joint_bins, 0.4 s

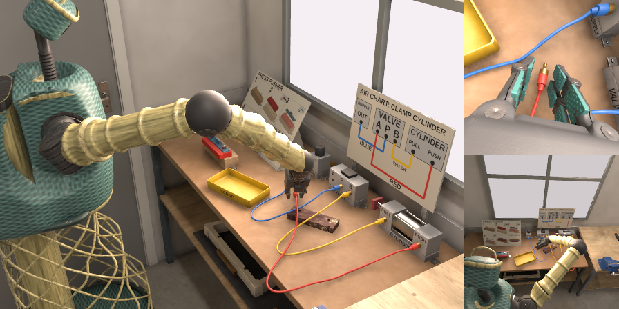R joints 120 37 27 95 -14 -31 99, 808 -222 42, 13 55 -83, 97 -24 0, 34. Torso joints 628. Camera 212 -1718 1109, 21 84 -49, 96 -27 -5

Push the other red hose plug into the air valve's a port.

128 128 128 128 128 128 128 0 128
